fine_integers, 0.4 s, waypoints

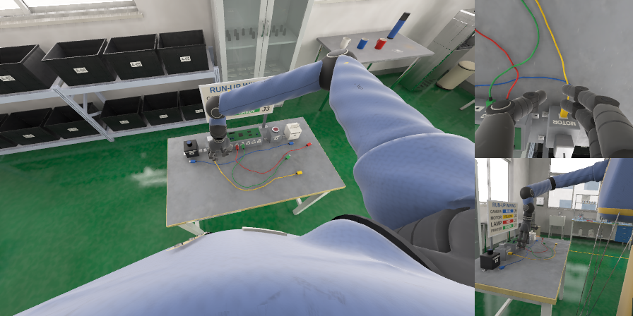R 638 46 104, 11 5 -99, -19 98 3, 26, tips 0 -25 177, 15 24 178, -15 24 178. Camera 127 -8 883, 53 -5 -85, -9 -100 0
63847,4584,10404,-2923,30175,557,2595,0,-2489,17658,1517,2359,17801,-1517,2353,17823

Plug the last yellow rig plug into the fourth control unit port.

60650,-6263,9947,2368,28117,1836,2719,0,-2481,17663,1517,2368,17795,-1517,2362,17817
